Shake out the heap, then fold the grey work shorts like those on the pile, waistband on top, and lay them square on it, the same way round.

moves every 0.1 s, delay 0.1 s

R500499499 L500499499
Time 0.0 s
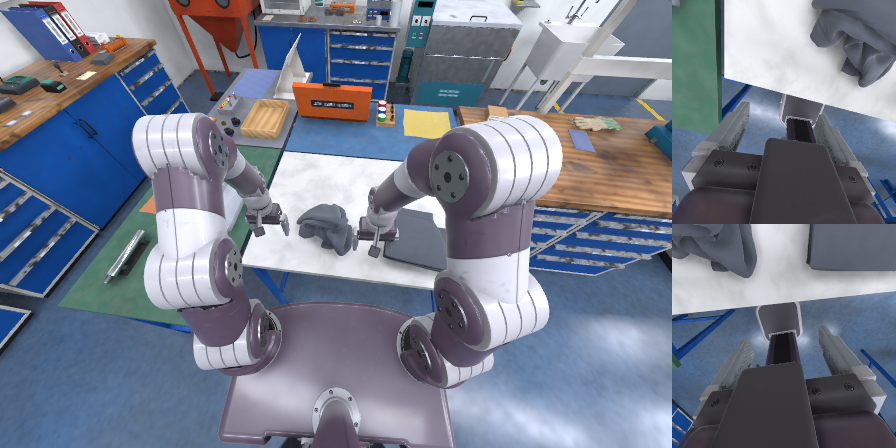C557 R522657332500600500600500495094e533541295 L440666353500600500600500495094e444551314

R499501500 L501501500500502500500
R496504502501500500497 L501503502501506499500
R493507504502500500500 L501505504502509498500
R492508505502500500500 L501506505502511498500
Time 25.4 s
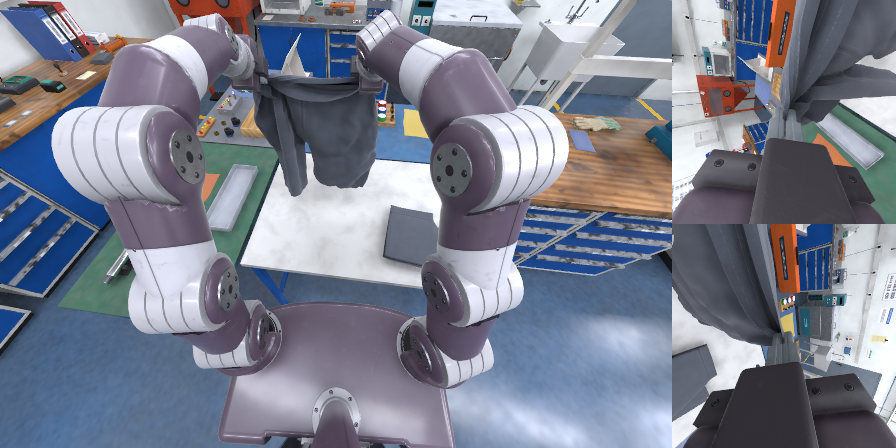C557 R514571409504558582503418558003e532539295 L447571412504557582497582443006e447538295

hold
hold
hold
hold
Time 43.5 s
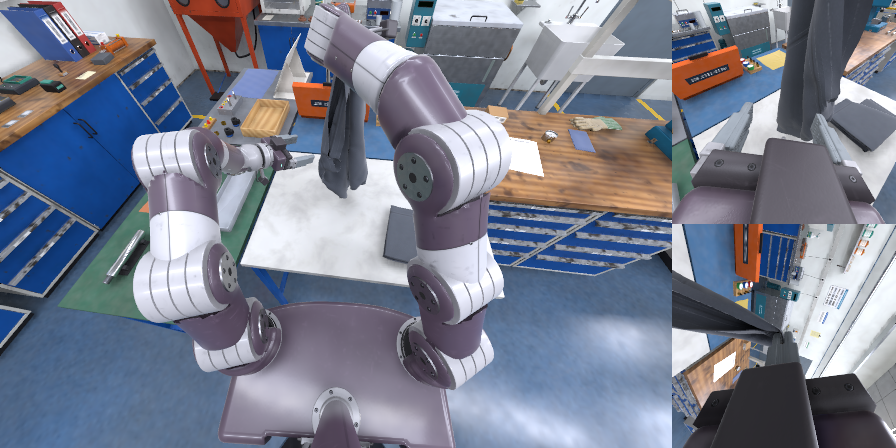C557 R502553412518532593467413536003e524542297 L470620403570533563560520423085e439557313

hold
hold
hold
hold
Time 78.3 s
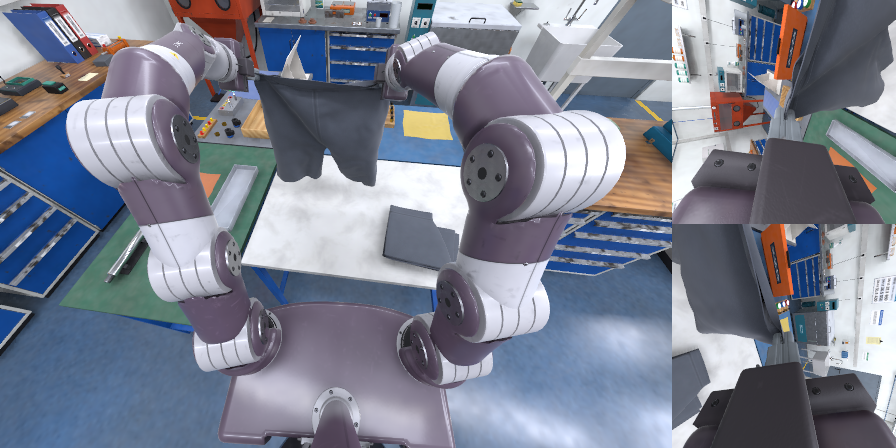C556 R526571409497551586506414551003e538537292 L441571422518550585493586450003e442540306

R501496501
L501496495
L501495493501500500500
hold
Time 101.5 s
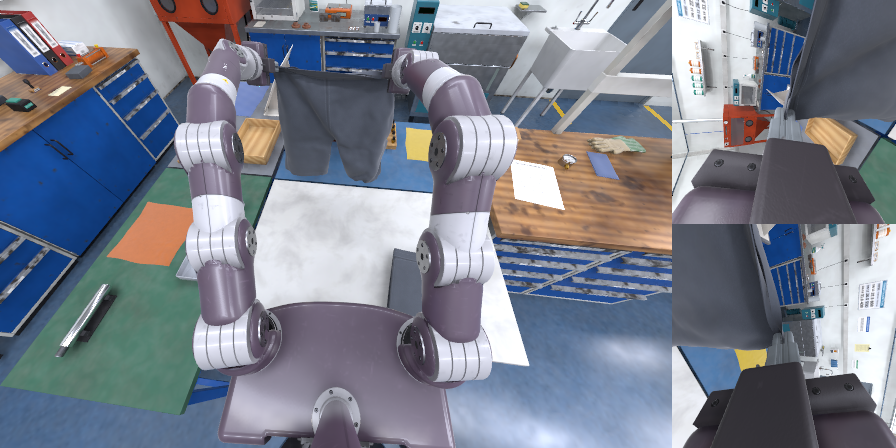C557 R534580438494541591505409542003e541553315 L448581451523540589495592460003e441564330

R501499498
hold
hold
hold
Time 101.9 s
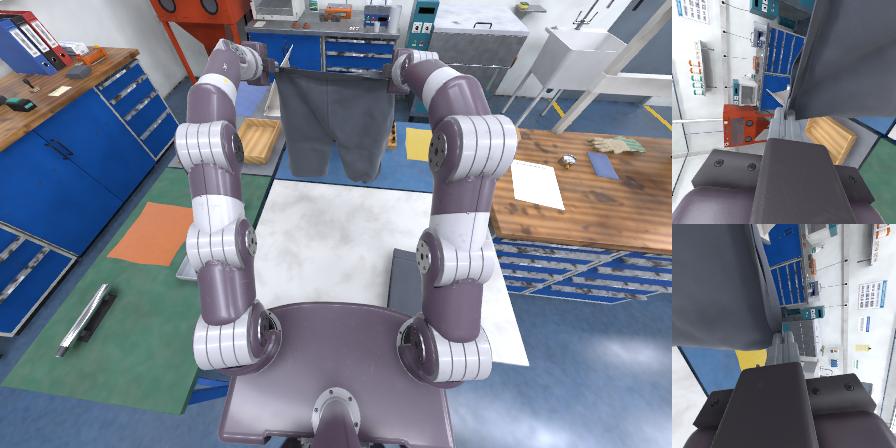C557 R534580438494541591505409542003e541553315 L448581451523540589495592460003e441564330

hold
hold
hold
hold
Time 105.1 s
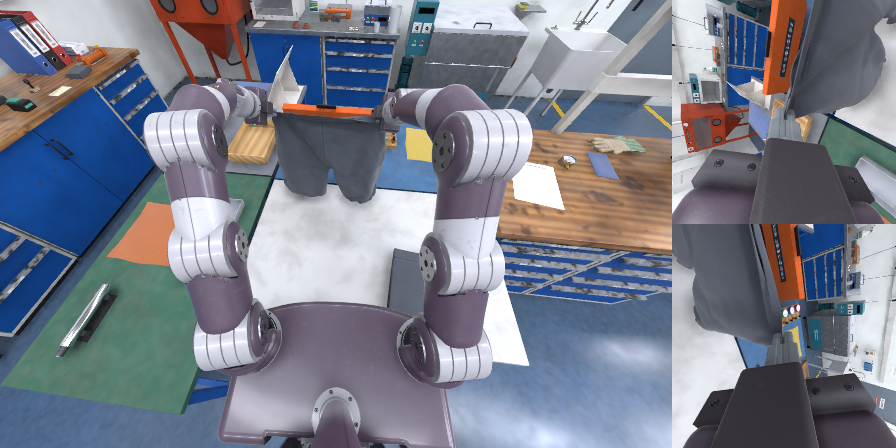C557 R530609418493564576508424565003e539546308 L443610430521564574492577436003e440553320

R497521460488500501500 L496522459489501501500
R496523459488500501500 L496523458489501501500
R496524459489500501500 L496524458489500501500
R496524459489500501500 L496525458489500501500
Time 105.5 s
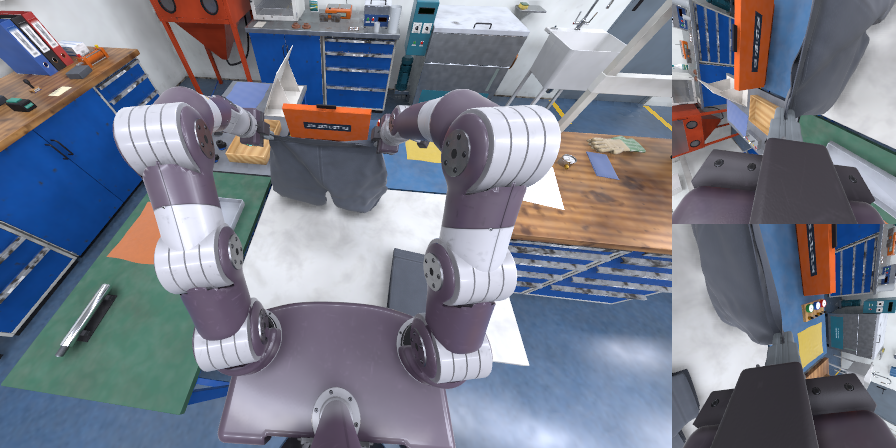C557 R528617403492574566509434575003e539543303 L441619414520573565491568427003e440548314

R496525458489500501500 L496526458489501501500
R496526459489500501500 L496526458490501500500
R496527459489500501500 L496526458490501500500
R496527460490500501500 L496527459490500501500
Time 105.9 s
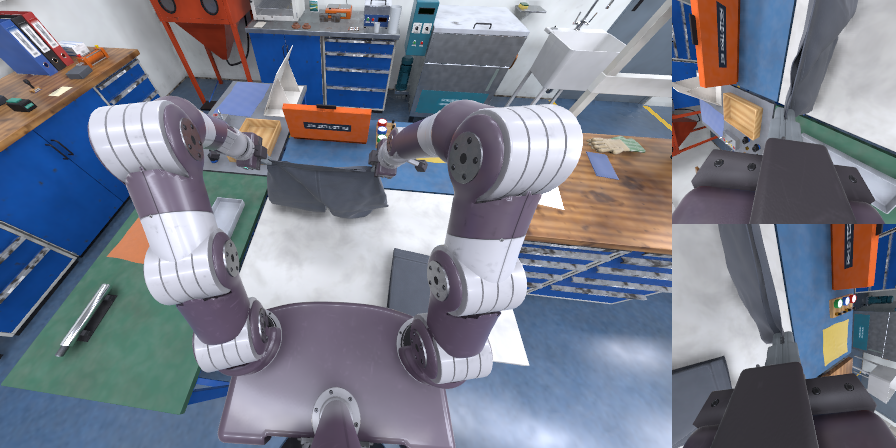C557 R525631383490585553510448585003e538539298 L438632395520583552490555417003e439544308

R496527461491500501500 L496528461491500501500
R497528462491500501500 L497527462492501500500
R497527463491500501500 L497528463491501500500
R496527464491500501500 L496528464491500500500
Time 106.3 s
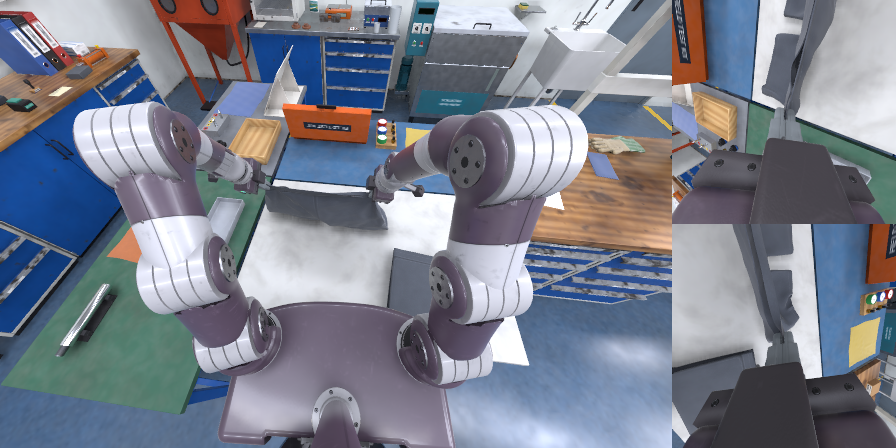C557 R524641369489590543511458590003e538539296 L437643380520588543489546412003e438544306

R496527466491500501500 L497527465492500500500
R497526468492500501500 L497526467493501500500
R497526469493500501500 L497526468494501500500
R498525471494500501500 L497525470494500500500
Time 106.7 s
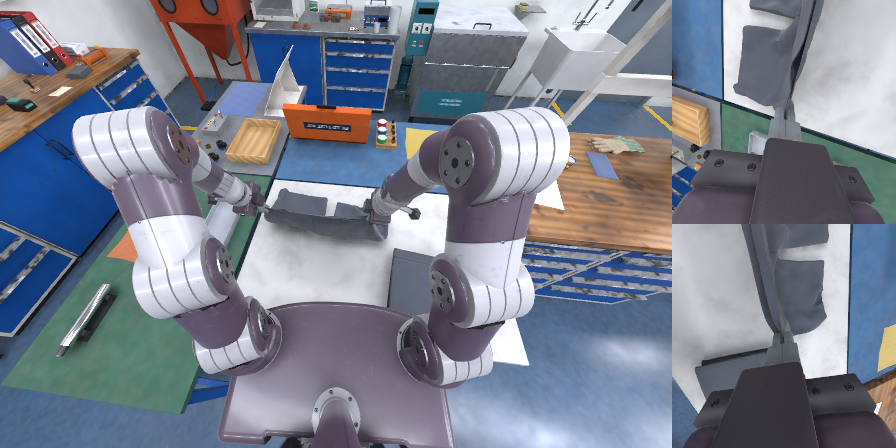C557 R522655353488594531512470595003e536541299 L435657364520592532489535407003e435546307

R498524471495499501500 L498523472495500501500
R498522473496499501500 L498522473496500501500
R499521474496500500500 L498521474497500500500
R499520476496500500500 L498519477497500500500
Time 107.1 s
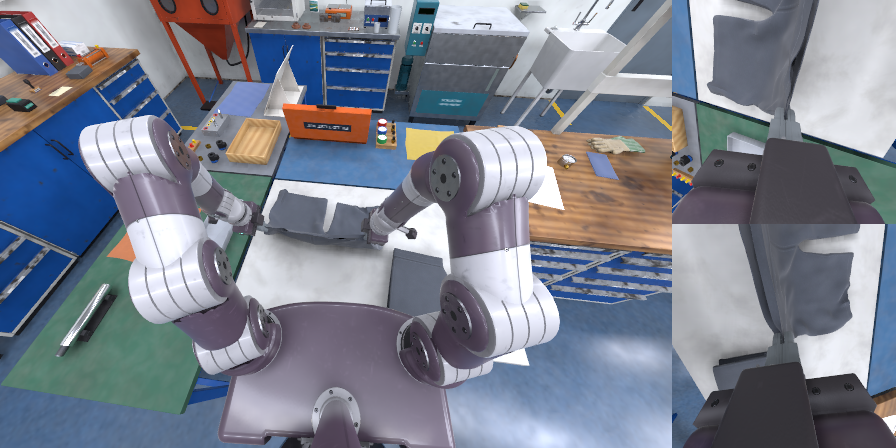C557 R521665342487596525511477597003e535547298 L433667353520594527489529405003e432550308

R498518480497500501500 L499517480
R499510488 L500509488
R501502494
hold
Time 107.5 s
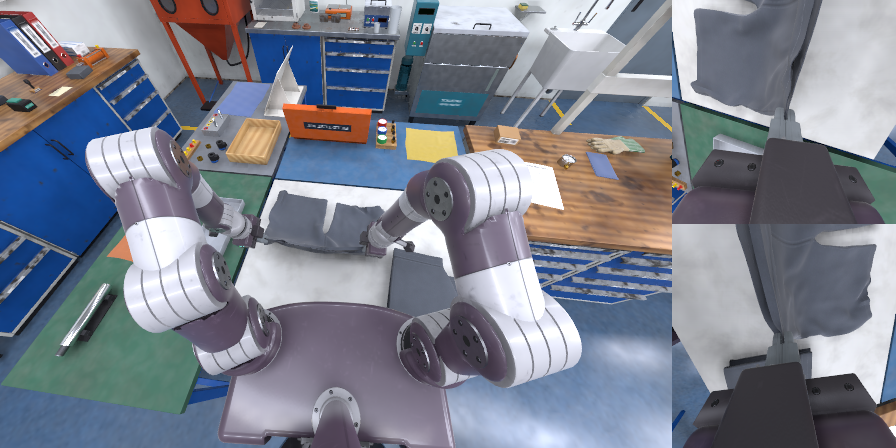C557 R520670337487596523512479597003e535551296 L433672348520595525489528405003e431553308

hold
L500499499
hold
hold
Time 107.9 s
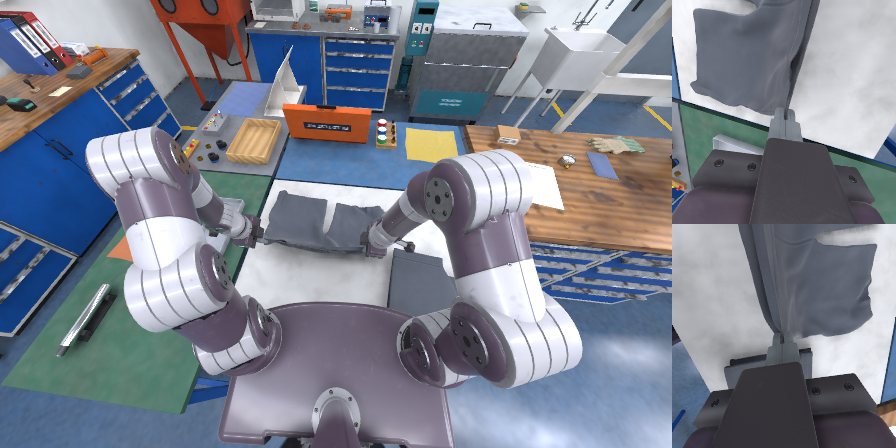C557 R520670337487597522512479597003e535551296 L433672348520595525489528405003e431553308

hold
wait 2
R500507493498501497500 L500506493498500501500
R500515488497501495500 L499515487497500502500
R499520486497501496500 L498520485497500501500
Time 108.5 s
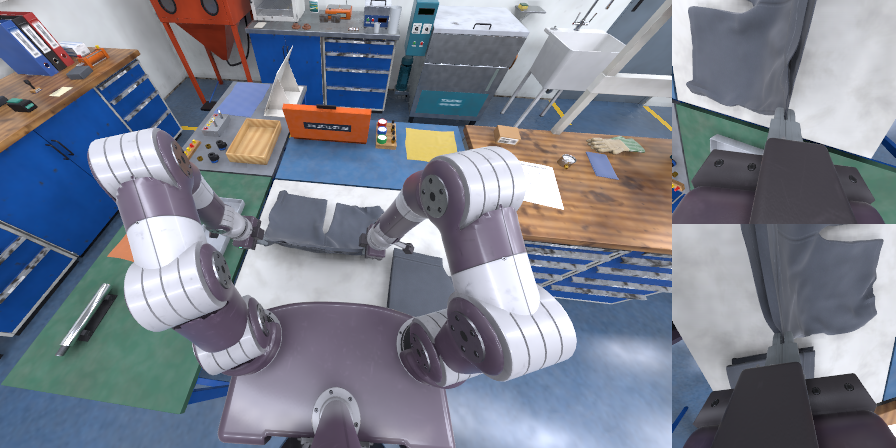C557 R520674335491598520512481597003e532553298 L433676346518596523488525404003e430555309

R499522483496500499500 L498521483497500500500
R499524481496500501500 L498524481497500500500
R499524482496500501500 L499524482497500500500
R499524483496500500500 L499524483497500500500
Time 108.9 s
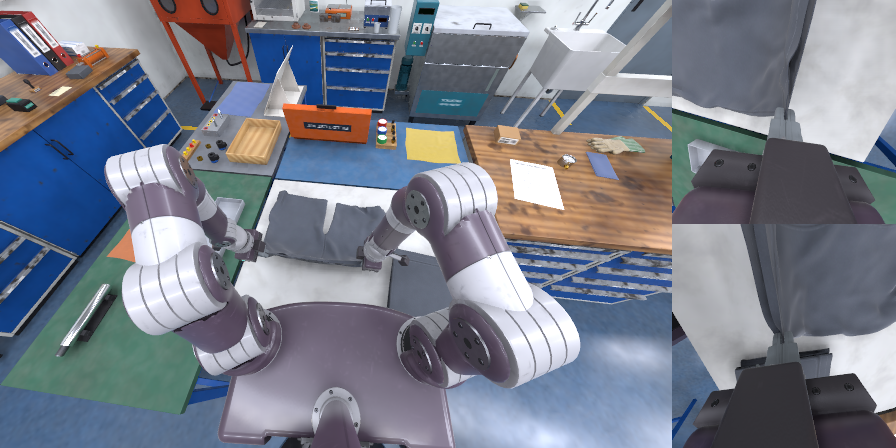C557 R519685328491599514512487598003e531562299 L432686339519596519488521403003e428564311

R499524484497500500500 L498524484497500500500
R499522486498500501500 L499522486497500500500
R500517488498500501500 L500517488498500500500
R501509493 L500509493
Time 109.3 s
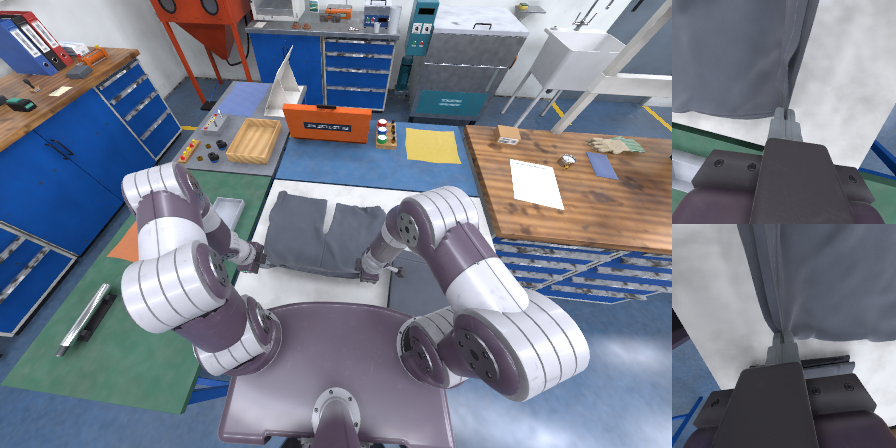C557 R519694322491599510512491599003e531571297 L431696333520597515488517402003e425572312

R501502497
hold
hold
B499500500
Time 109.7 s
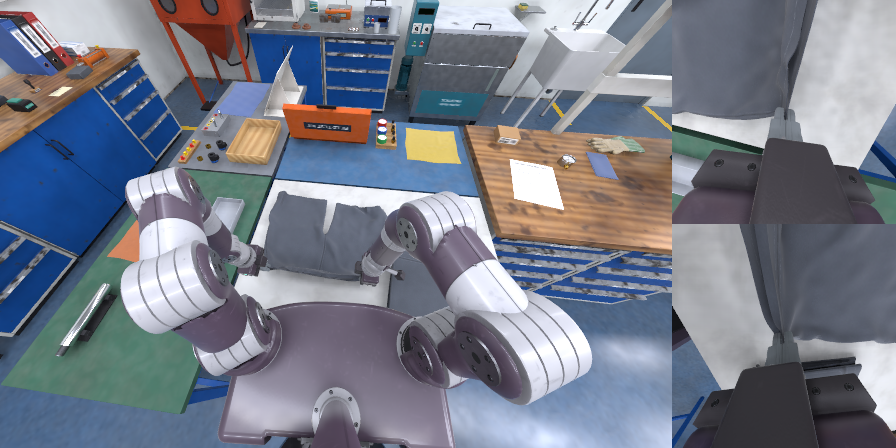C557 R518695321491599510512491599003e531571297 L431697332519597515488517402003e425573311

B492501500
B479502500
L500498496500500500500 B464503500
B453505500
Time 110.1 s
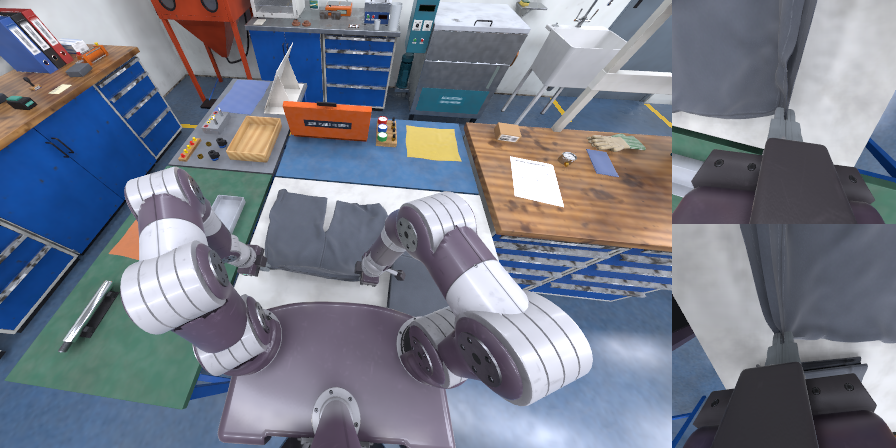C557 R518696319491599509512492599003e530571293 L431698330519597514488516402003e425573308

B447505500
B444505500
B447505500
L501500502 B455505500
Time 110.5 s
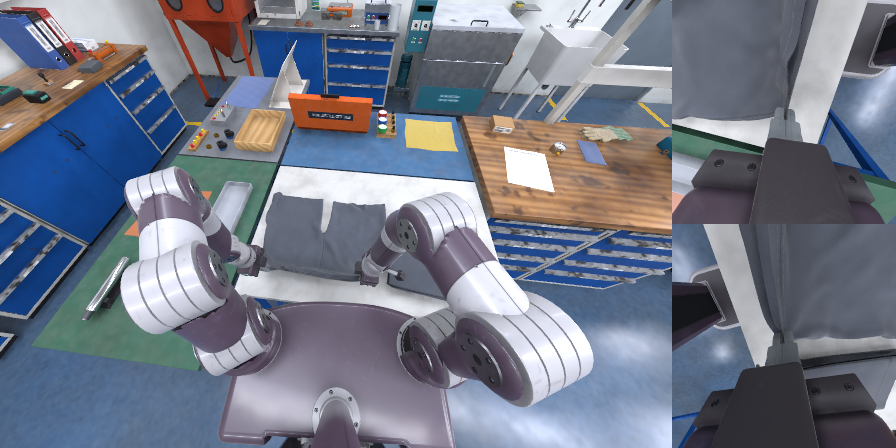C556 R519695322491599510512491599003e531571298 L431697333520597515488517402003e425573313

B467503500
B481502500
hold
hold
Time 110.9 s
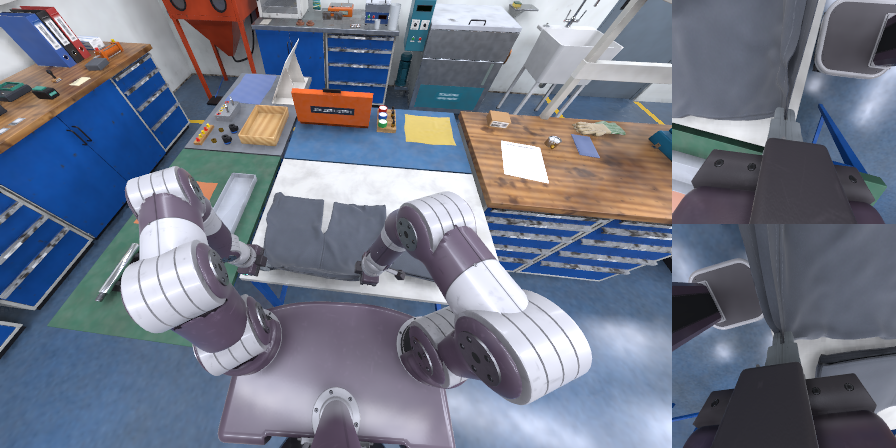C556 R519695323491599511512490599003e531571300 L431697334520597515488518402003e426573314

hold
hold
hold
hold
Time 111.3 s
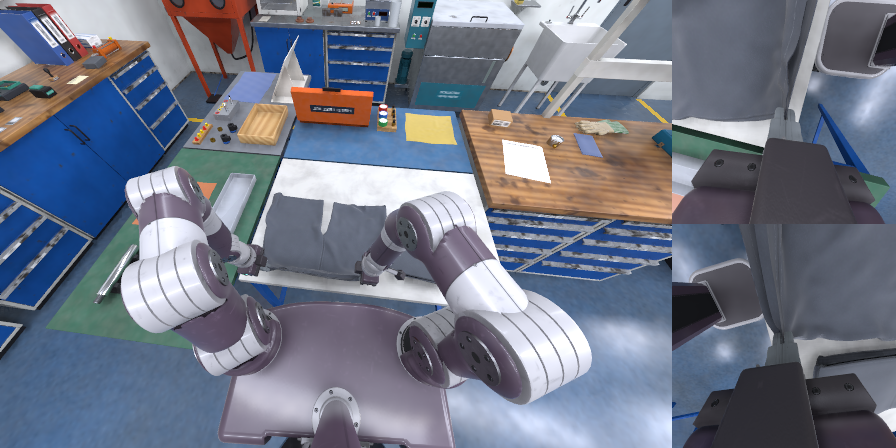C557 R518695321491599510512491599003e531571296 L431697332519597514488517402003e425573311

hold
hold
hold
hold
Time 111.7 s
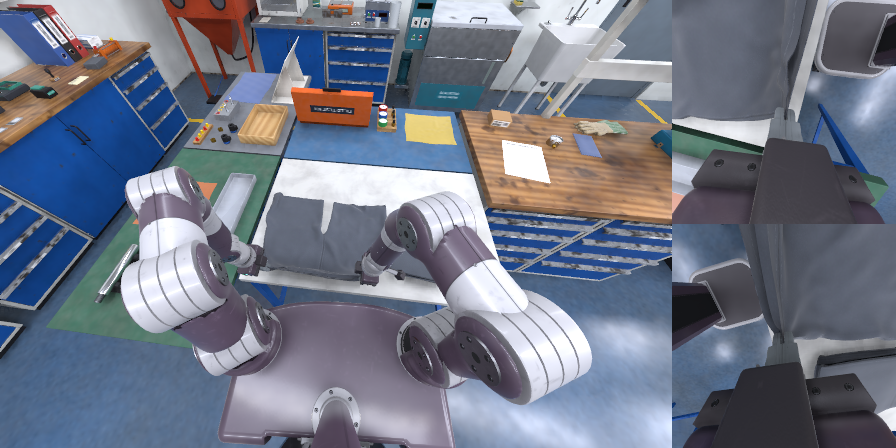C557 R518695321491599510512491599003e531571297 L431697332520597514488517402003e425573312

hold
hold
hold
Re501501497
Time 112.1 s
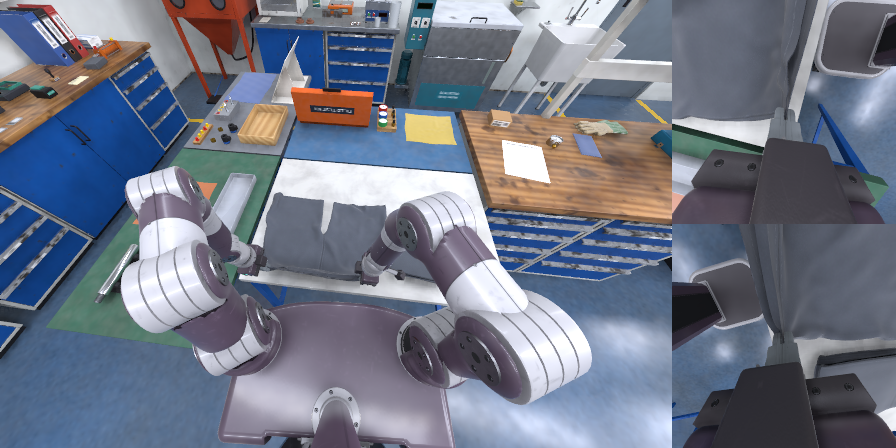C557 R518695321491599510512491599003e531571297 L431697332520597514488517402003e425573312

hold
hold
hold
R504508494498500496500 L503504494499500501500
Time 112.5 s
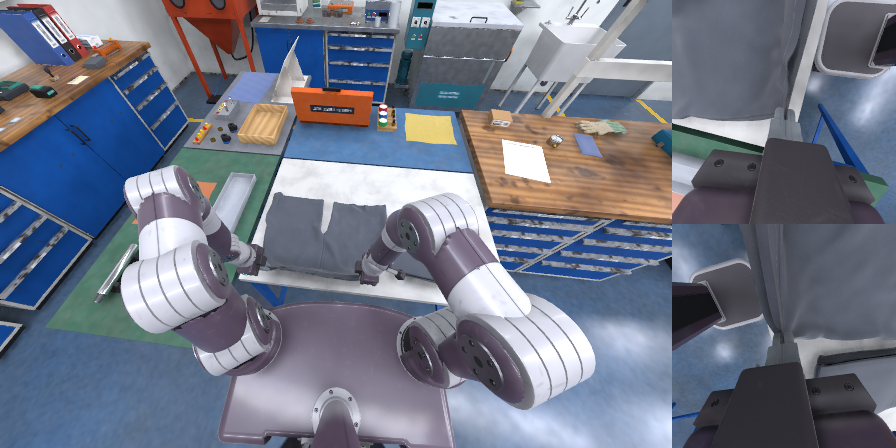C557 R518695321491599510512491599003e531571296 L431697332519597514488517402003e425572312

R506516489497500493500 L505509489498500501500
R504519487498500495500 L503513487498500501500
R501519485498500498500 L500517484498500500500
R499519483 L499519482
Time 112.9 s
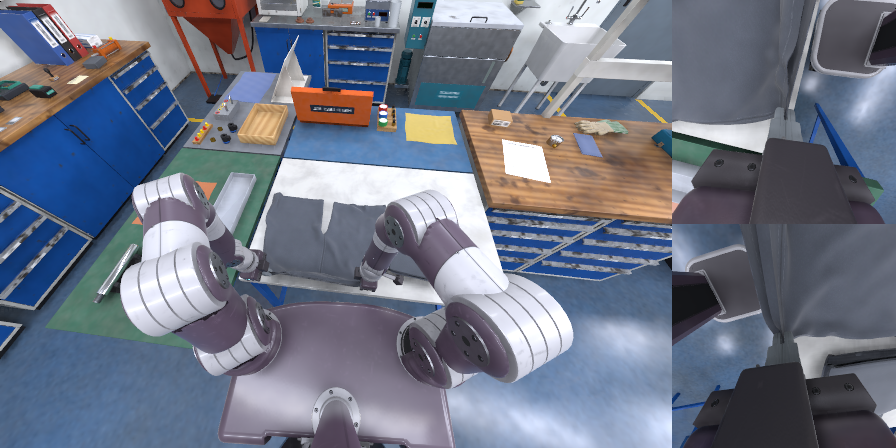C557 R520703316498600506511494599003e527577300 L432703327519598512488514402003e425578310

R499519482 L499519483
R499519483 L499518484500500501500
R499519484e494517501 L499518485e500510495
R499516486 L498516487
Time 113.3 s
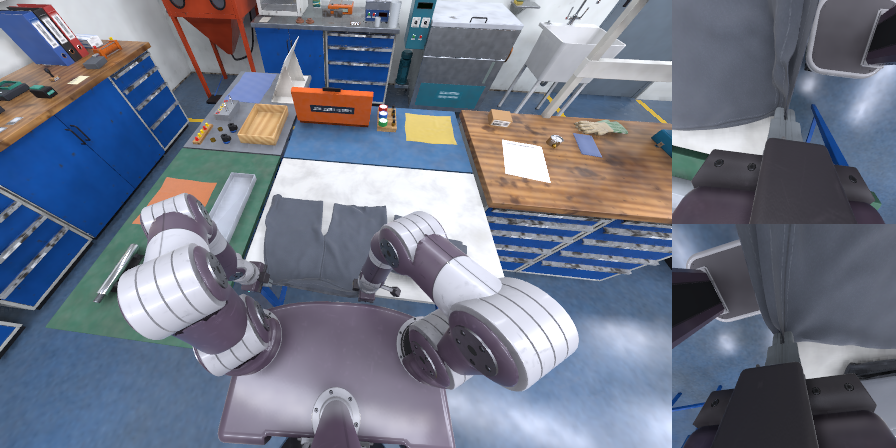C557 R519710311499600506511494599003e526583297 L431711321519598512488514402003e424584307

R497516486e488514512 L498514489501500501500e497508498
R498510491e492509510 L499507493
Re499503503
L501499499
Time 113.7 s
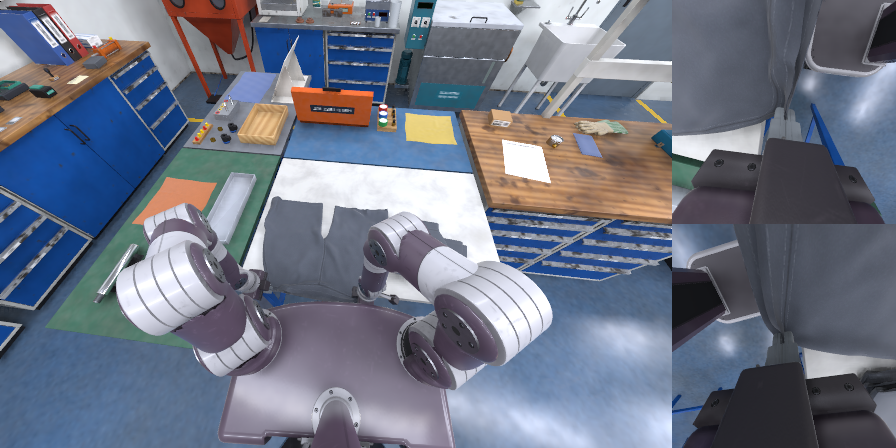C557 R519715307497600506511494599003e523588299 L431716317518598513488515402003e423590306

hold
hold
R501500499500500500515
R501500499500500500505
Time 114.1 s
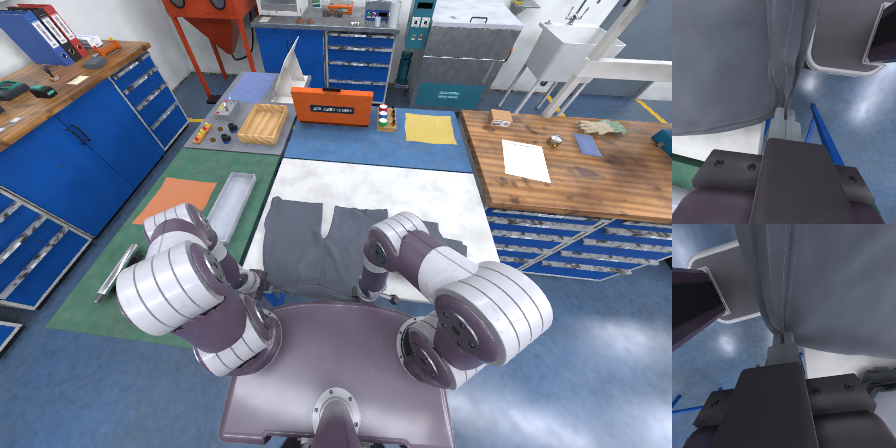C557 R519715307497600506511494599015e522588300 L431715318518598513488515402003e423590306

Re499500503
R500499500500500500506
Re498499504
hold
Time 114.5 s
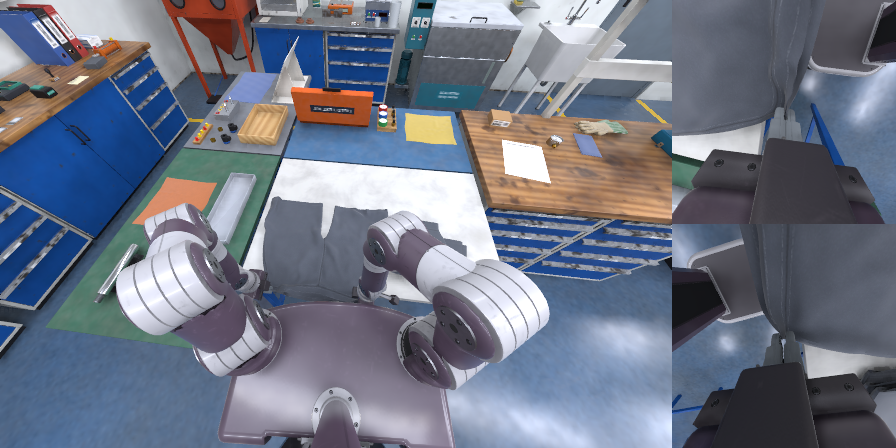C557 R519716307497600506511494599007e522589300 L431716318518598513488515402003e422590306

R501499499
hold
hold
hold
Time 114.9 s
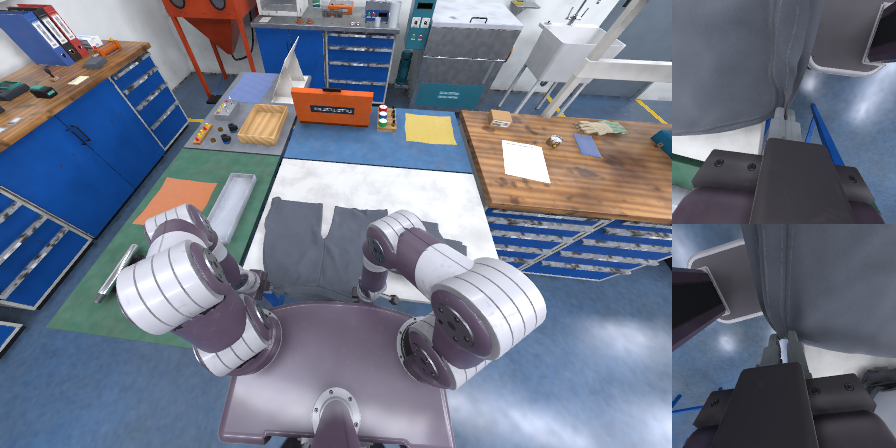C557 R519716307497600506511494599013e522589301 L431716318518598513488515402003e423590306

R501500499500500500510
Re499500504
R500498499500500500506
R500496500
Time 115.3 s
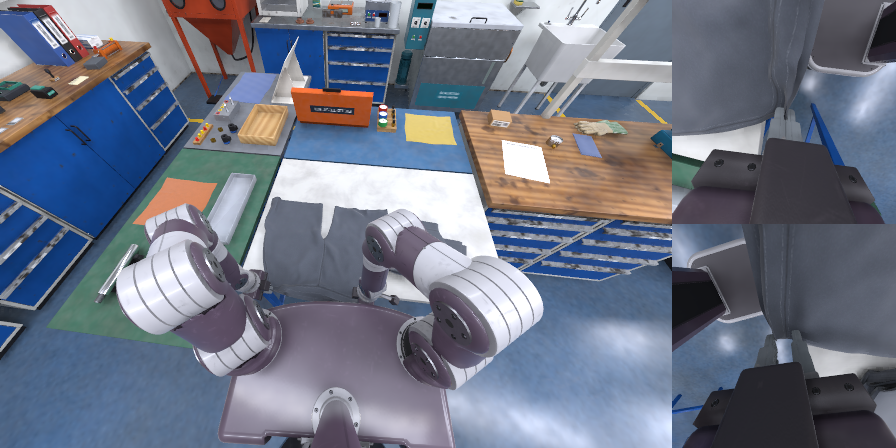C557 R519716306498600506511494599030e521589302 L431716318518598513488515402003e422591306

R501495500499501500504
R501488499498501499500
R502480498497500499503
R502475498497500499500
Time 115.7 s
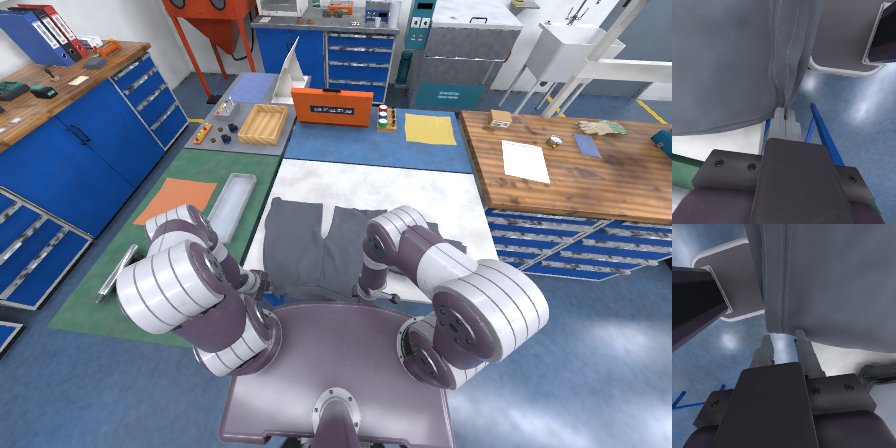C557 R519711306498600503512497599037e522584301 L431716318518598513488515402003e422591306

R503473498497502499504
R503475500498510499500
R503479503499520499503
R504482507499527500500
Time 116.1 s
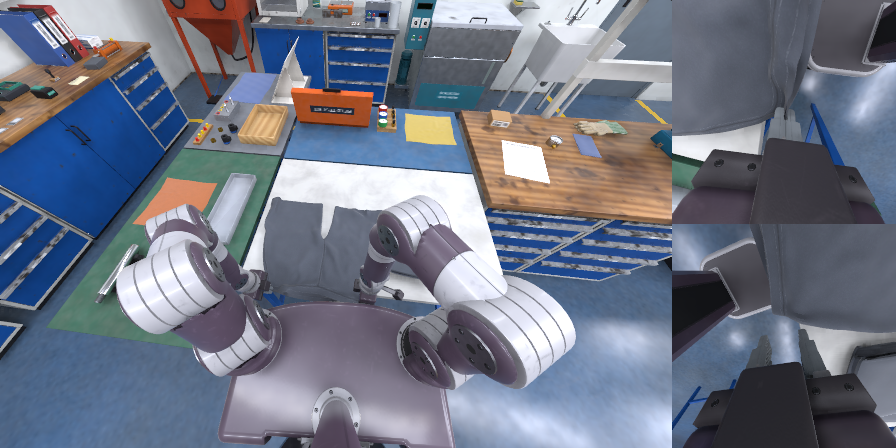C557 R520701307500600501523499597044e524575298 L431716318518598513488515402003e422591306

R506483511499530500504
R507483516500532500500
R508483520500532500503
R509484524500532500500
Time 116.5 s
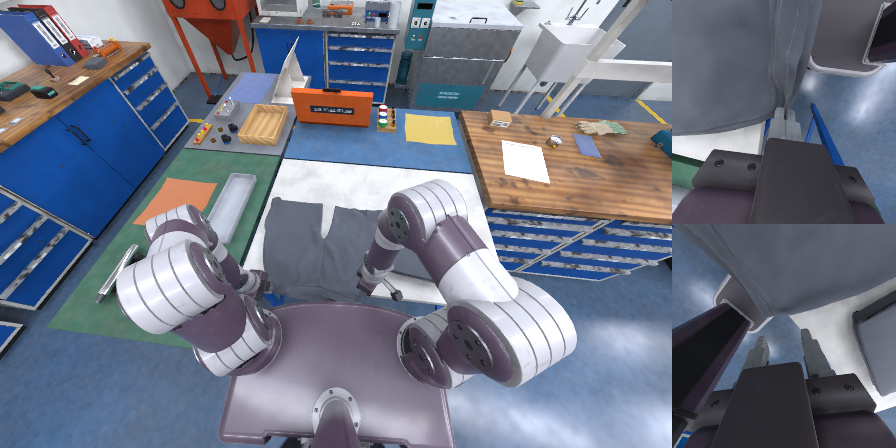C557 R522693313499600500564500577051e527568300 L431716318518598513488515402003e422591306

R509485527500530500503
R508489523500523500500
R506492517500516499500
R505494514500512499500
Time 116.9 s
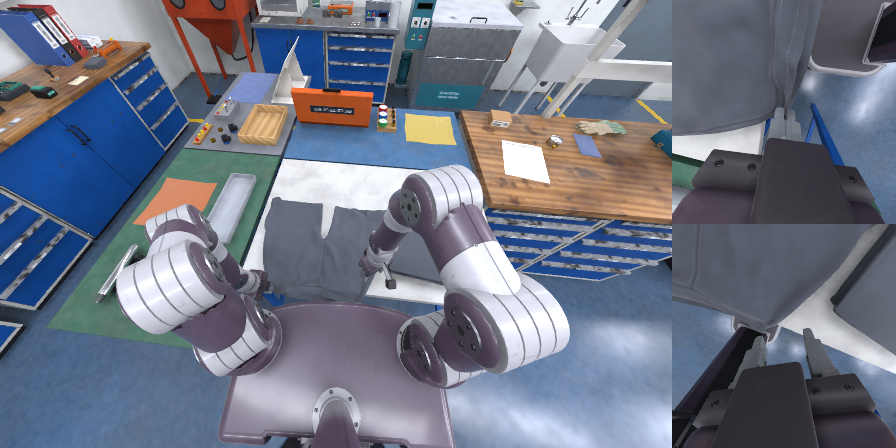C557 R525688323499600500589500546054e531564303 L431716318518598513488515402003e422591306

R505494514500512500500
R504494514500512500503
R505495514500512500500
R506495516501511500500
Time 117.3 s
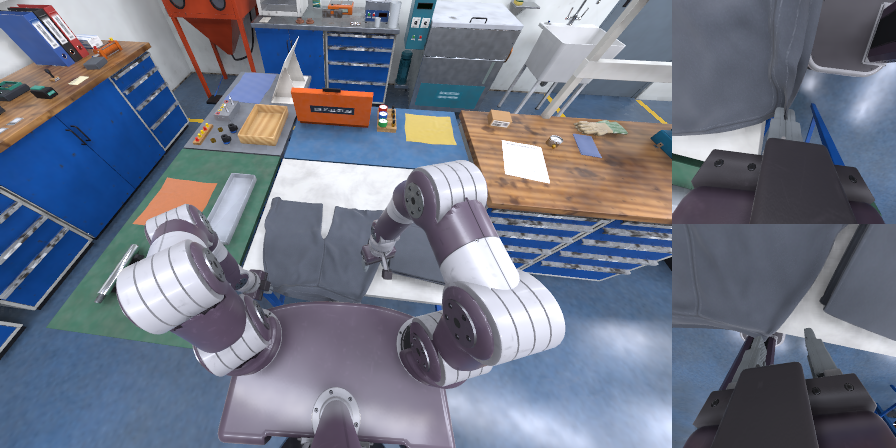C557 R527685331500600500597500526057e533563305 L431716318518598513488515402003e422591306

R506495516501511500500
R506494516500512500500
R507494519500514500503
R509493528500519500500
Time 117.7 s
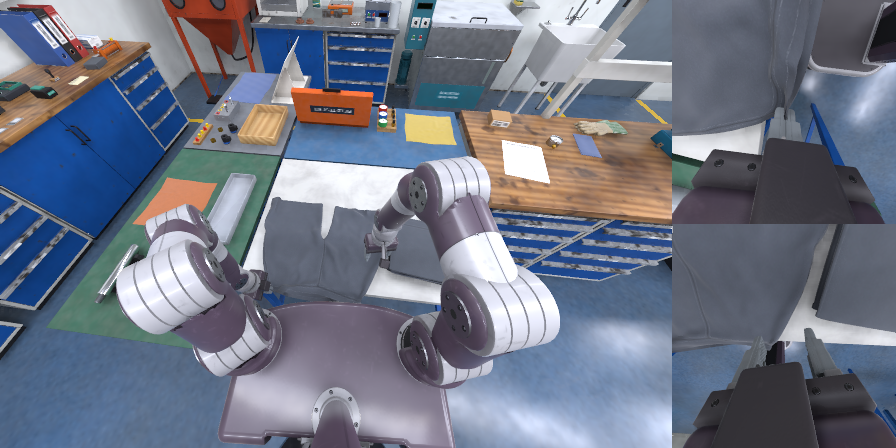C557 R530683337500600500600500509060e535563307 L431716318518598513488515402003e422591306

R511492536500523500503
R512492540501523500500 L501500499499500500500
R512493539501522499500
R511494536501521499500
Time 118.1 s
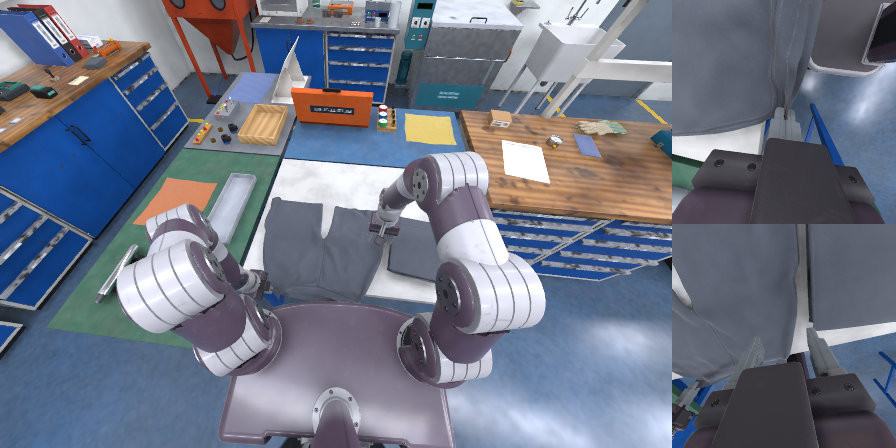C557 R535680356500600500596500472063e538566314 L431717317518598512488514402003e422591306

R510494534501519500503
R509495531501517500500
R508497525501513500500 L500499499
R505498513501507500500
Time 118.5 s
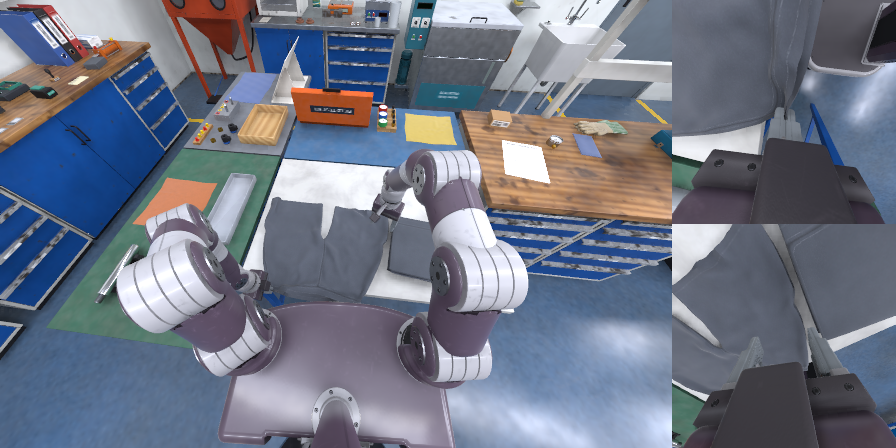C557 R538678368500600500586500450066e540570320 L431717317518598512488514402003e422591306

hold
R500499499
hold
hold
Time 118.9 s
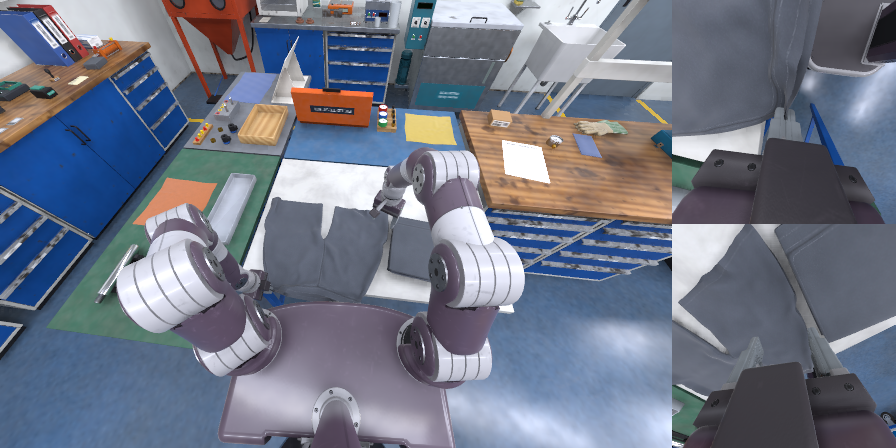C557 R539678370500600500584500446066e541571321 L431717317518598512488514402003e422591306

hold
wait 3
L501499499 B500500501
L502499499 B501501502
L504499500500501500500 B501501504
